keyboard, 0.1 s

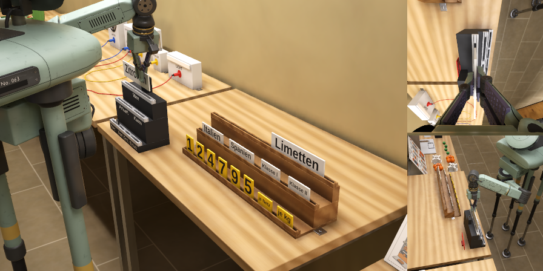R -213 490 1509, -13 97 22, -85 0 -52, 3. Base. Camera 1523, -2 43 90, 100 4 0

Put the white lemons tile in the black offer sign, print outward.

> f5 k1 x3
